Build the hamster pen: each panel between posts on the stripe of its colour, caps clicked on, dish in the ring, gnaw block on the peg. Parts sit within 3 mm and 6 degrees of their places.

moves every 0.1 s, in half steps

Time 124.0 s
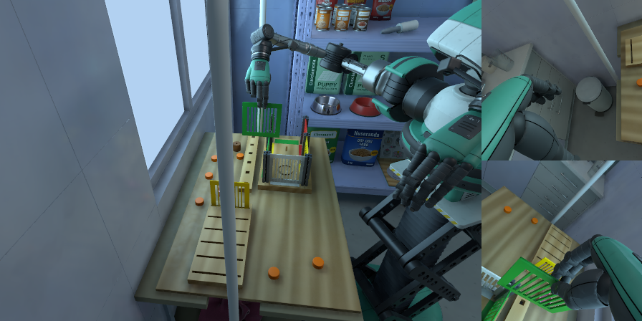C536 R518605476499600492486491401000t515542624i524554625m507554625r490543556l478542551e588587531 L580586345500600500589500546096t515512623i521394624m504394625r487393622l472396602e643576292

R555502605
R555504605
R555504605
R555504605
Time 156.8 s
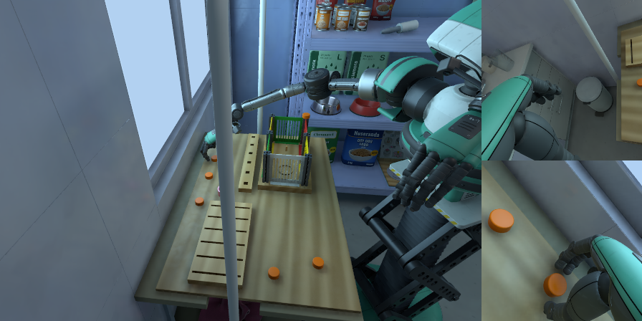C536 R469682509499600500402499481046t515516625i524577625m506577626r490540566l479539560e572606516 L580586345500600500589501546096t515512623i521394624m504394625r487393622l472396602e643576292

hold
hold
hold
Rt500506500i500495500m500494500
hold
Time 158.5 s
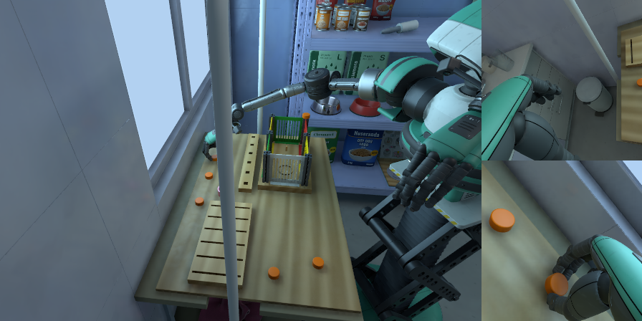C536 R470681509499600500402499481024t516527624i524566625m506566626r490540562l479540556e572606516 L580586345500600500589500546096t515512623i521394624m504394625r487393622l472396602e643576292

R526452514500496500500r500500497l500500498
R552434523498490501500t500514497m500492497r500500497l500500498
R571424535498488501500
R581420540498488501500t500516496i499493498m500491496r500501497l500501498
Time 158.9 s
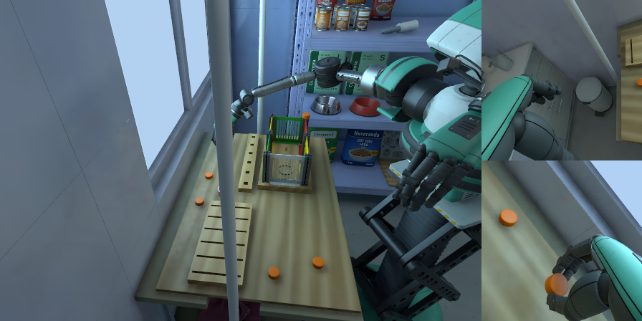C536 R482667514498600500403498475024t515527625i523566625m506566626r491540559l479540553e583599528 L580586345500600500589500546096t515512623i521394624m504394625r487393622l472396602e643576292

R584420541499486498500l500501498
R586424542499486498500m500491497
R588426541497486499500r499501499l500501499
R591428543497484499500
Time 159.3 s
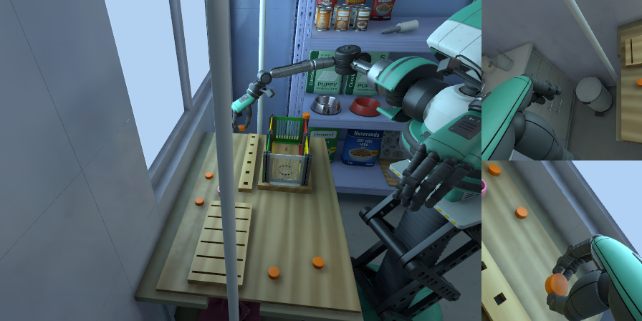C536 R501651523498600499406498465024t515527625i523566625m506566626r490541557l478541552e602591538 L580586345500600500589500546096t515512623i521394624m504394625r487393622l472396602e643576292

R593434544499484498500e590482524
R597444547499484498500r500501499e592490517
R599456548497482499500e587490510
R599470548497482497500
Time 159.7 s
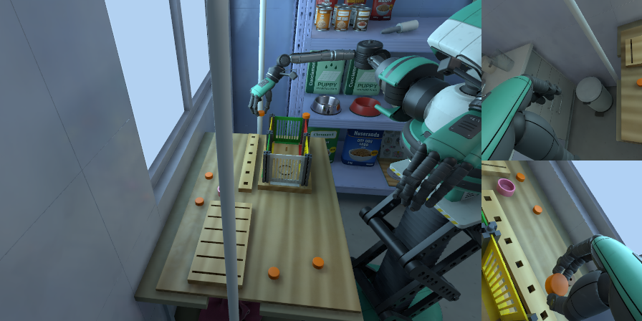C536 R522640532498600498411498454024t515527625i523566625m506566626r490542556l478542551e623587542 L580586345500600500589501546096t515512623i521394624m504394625r487393622l472396602e643576292

R581484540497486497500
R552502525499492498500
R526510512499496498500
R510506503
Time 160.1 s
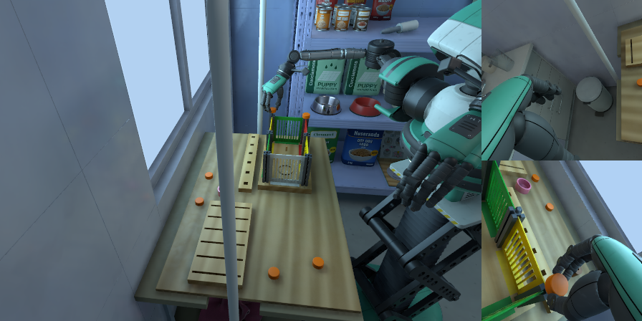C536 R532640536499600497414498450024t515527625i523566625m506566626r490542556l478542551e633586541 L580586345500600500589501546096t515512623i521394624m504394625r487393622l472396602e643576292

hold
R500500500
hold
R500502500501498502500
R500506500505498507500
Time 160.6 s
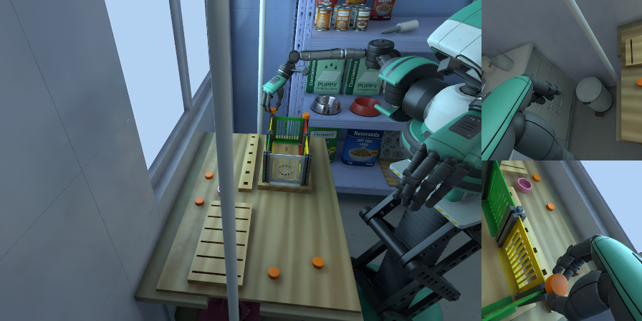C536 R533641536499600497414498449024t515527625i523566625m506566626r490542556l478542551e633587541 L580586345500600500589501546096t515512623i521394624m504394625r487393622l472396602e643576292

R502510499508500510500
R502510499
R500510500
R500512500
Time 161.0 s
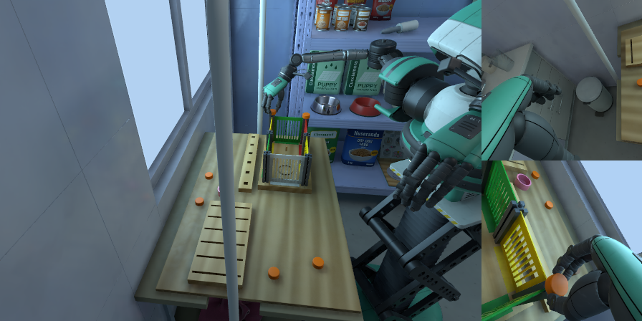C536 R532643536495600501414496449024t515527625i523566625m506566626r490542556l478542551e635587541 L580586345500600500589501546096t515512623i521394624m504394625r487393622l472396602e643576292

R500512500
hold
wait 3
Rt500508498i500497499m500495498
R500498500t500501500i500500501m500499500
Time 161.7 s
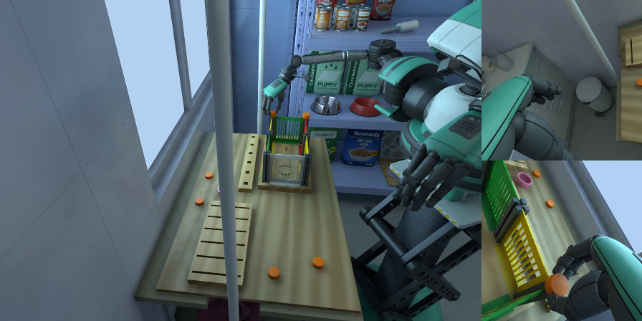C536 R532644536495600501414496449024t515526625i524566625m506566626r490542556l478542551e635587541 L580586345500600500589501546096t515512623i521394624m504394625r487393622l472396602e643576292

Rt500499500i500501500m500501500
Rt500499500i500501500m500502500
Rt500498500i500502500m500502500
R500498500t500498500i500503500m500503500
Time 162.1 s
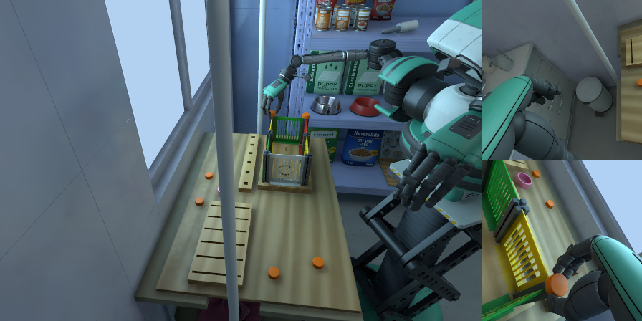C536 R532644536495600501414496449029t515524625i524568625m506568626r490542556l478542551e635587541 L580586345500600500589501546096t515512623i521394624m504394625r487393622l472396602e643576292

R500494500t500493500i500509500m500508500r500500503l500499502
R500490500t500492500i500509500m500509500r500499504l500498505
R499484498i500506500m500506499r500497505l500499504
R497478497r500499505
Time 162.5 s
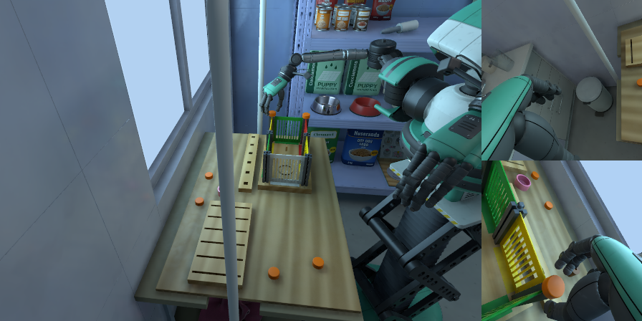C536 R532642536495600501414496449045t515516625i524577625m506577626r490540561l478540556e635586541 L580586345500600500589501546096t515512623i521394624m504394625r487393622l472396602e643576292

R486480492499500496500r500500504l500500502
R475486486498500494500r500501503
R471496481498498494500r500500502
R472502483498498494500r500500502l501500502
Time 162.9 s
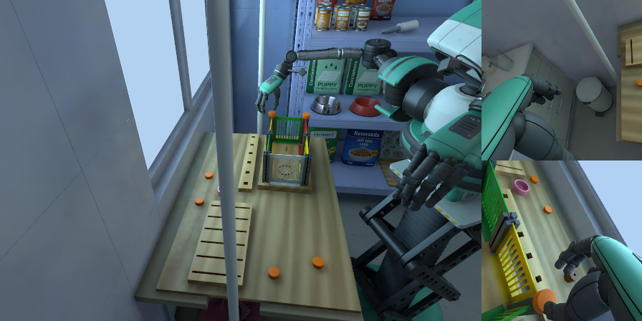C536 R527639533499600500414499448046t515516625i524577625m506577625r490541565l478540557e630586542 L580586345500600500589501546096t515512623i521394624m504394625r487393622l472396602e643576292

R483502489
hold
Rl500499501
hold
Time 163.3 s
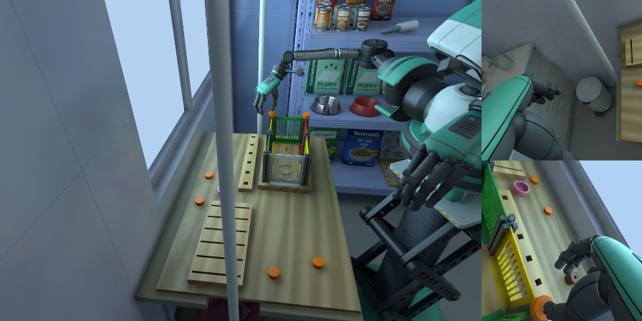C536 R526640532500600499415499448046t515516625i524577625m506577625r490541566l479539559e627586542 L580586345500600500589501546096t515512623i521394624m504394625r487393622l472396602e643576292

R500500500
R498506501
R499514498
R499516498
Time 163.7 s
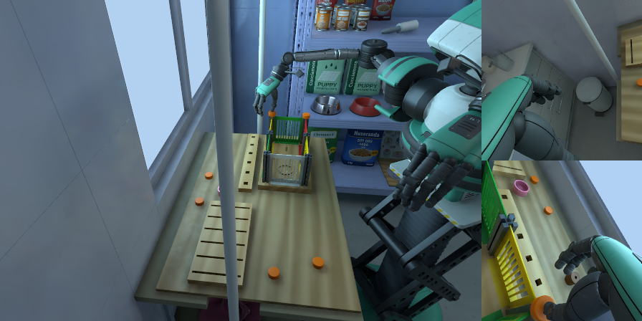C536 R526641532499600499415499448047t515515625i524577625m506577625r490541566l478539560e627586542 L580586345500600500589501546096t515512623i521394624m504394625r487393622l472396602e643576292

R502520499t500501500
R501524502498500501500
R501526502t500502500
R501528502t501502500
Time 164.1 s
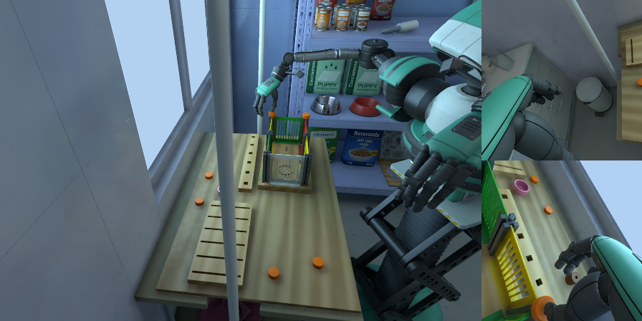C536 R526641532499600500414499448047t514515624i524577625m506577625r490541566l478539560e626586542 L581586344499600500589501546096t515512623i521394624m504394625r487393622l472396602e643576292

hold
R499528503498500501500
Rt502503500
R501524502
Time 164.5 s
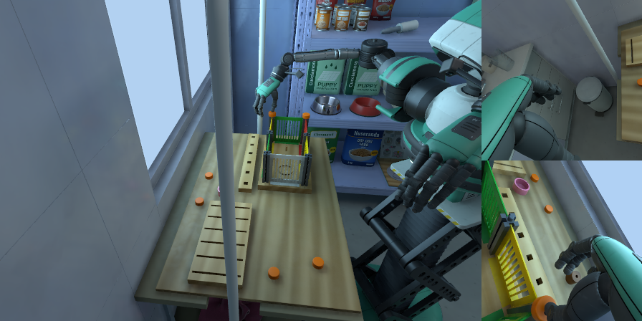C536 R526641532500600500414500449047t514515624i524577625m506577625r490541566l478539560e626586542 L581586344499600500589501546096t515512623i521394624m504394625r487393622l472396602e643576292

R501512502
R499496503t502503501
R496480500
R488468492499502503500t501501501
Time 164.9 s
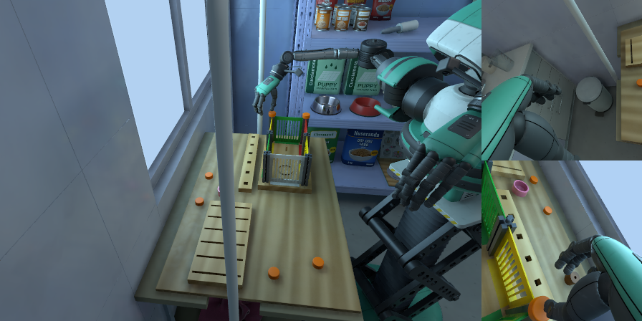C536 R525639532500600499414499449044t516518625i524577625m506577625r490541566l478539560e626586542 L580586345500600500589501546096t515512623i521394624m504394625r487393622l472396602e643576292

R470478471499506503500t500499500
R448498447498510501500t499498500
R430522434500512500500
R422536429500512500500
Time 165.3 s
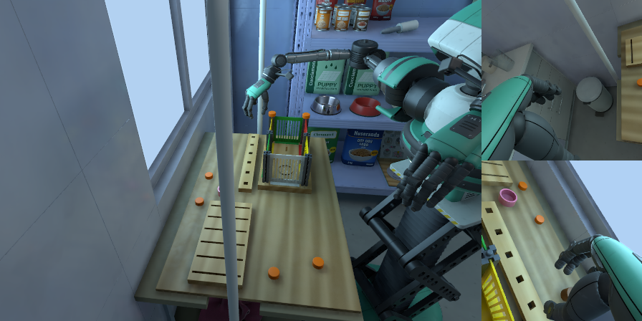C536 R513640521500600499411499455046t515517625i524577625m506577625r490541566l478539560e617587541 L580586345499600500589501546096t515512623i521394624m504394625r487393622l472396602e643576292

R423544426500514500500
R423548426501514502500
R425550426501514502500
R426550428501514502500
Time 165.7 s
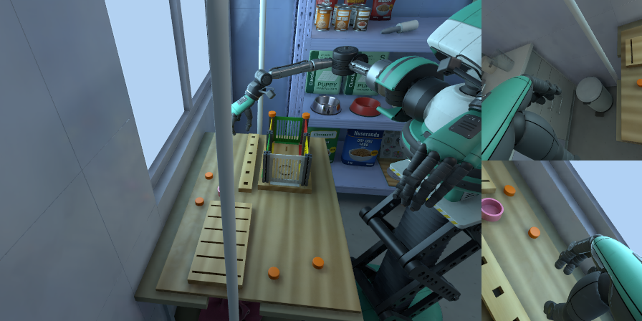C536 R496650505500600499407500464046t515516625i524577625m506577625r490541566l478539560e599591537 L580586345499600500589501546096t515512623i521394624m504394625r487393622l472396602e643576292

R424552428501514502500
R424554430501514502500
R426556429503514501500e419526443
R426556429503514501500e421528433
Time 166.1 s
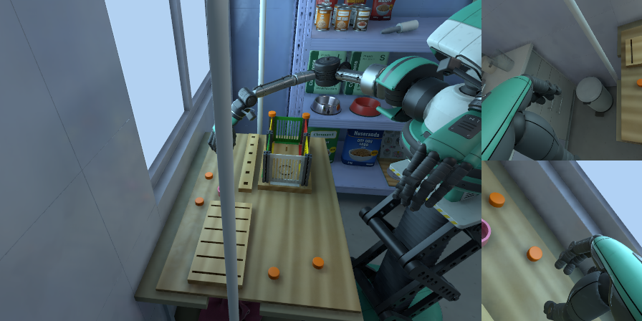C536 R479662491500600499404500473046t515516625i524577625m506577625r490541566l478539560e582598527 L580586345500600500589501546096t515512623i521394624m504394625r487393622l472396602e643576292

R427554431501512502500e428532427
R436560439501512502500
R454554457501510502500
R472542476
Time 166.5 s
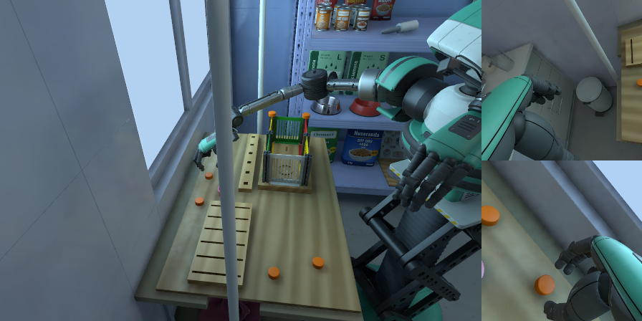C536 R467673480500600499402500480046t515516625i524577625m506577625r490541566l478539560e568605512 L580586345500600500589501546096t515512623i521394624m504394625r487393622l472396602e643576292

R488524492
hold
R501500502
hold
hold
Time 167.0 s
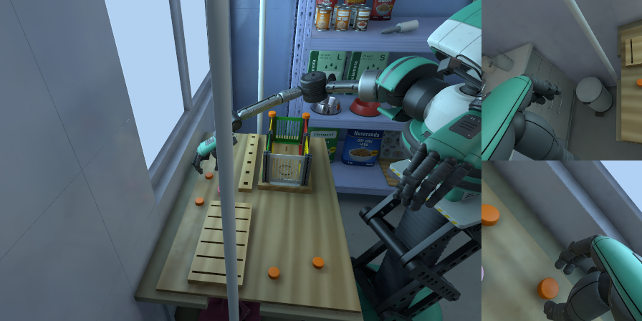C536 R466676479499600499402499481046t515516625i524577625m506577625r490541566l478539560e567607509 L580586345500600500589501546096t515512623i521394624m504394625r487393622l472396602e643576292

hold
R498514501
R499528503
R500532500
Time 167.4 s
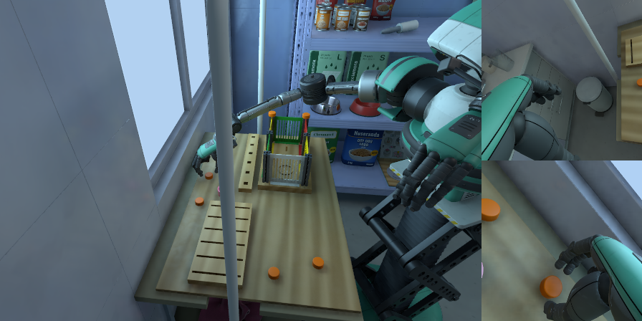C536 R465679479499600499402499481046t515516625i524577625m506577625r490541566l478539560e566608508 L580586345500600500589501546096t515512623i521394624m504394625r487393622l472396602e643576292

R500526500
R500514500
R500504500
hold
hold
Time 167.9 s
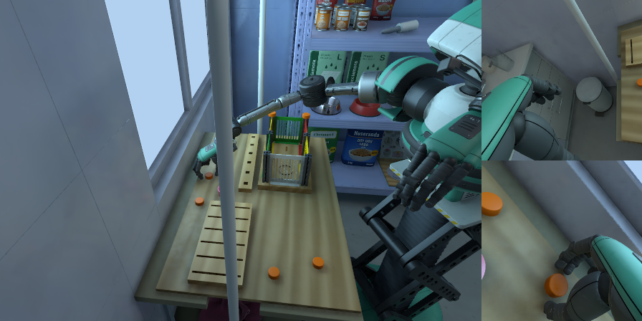C536 R465683479499600499402499481046t515516625i524577625m506577625r490541566l478539560e566610507 L580586345500600500589501546096t515512623i521394624m504394625r487393622l472396602e643576292

Rt500503500i500497500m500497500
Rt500505500i500495500m500495500
Rt500506500i500495500m500495500
Rt500505500i500495500m500495500
Rt500505500i500495500m500495500
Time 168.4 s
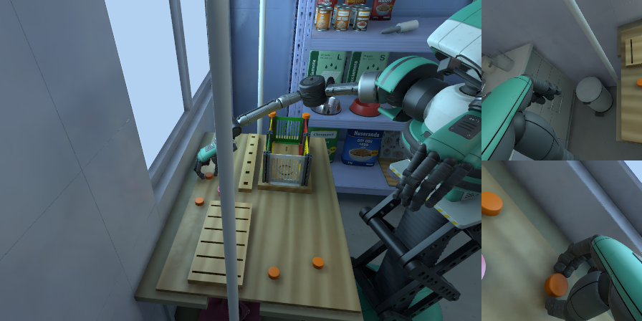C536 R465683479499600499402499481036t515521625i524572625m506572625r490541566l478539560e566610507 L580586345500600500589501546096t515512623i521394624m504394625r487393622l472396602e643576292

Rt500505500i500495500m500495500
Rt500505500i500495500m500495500
Rt500501500i500495500m500495500
Rt500503499i500499500m500499500
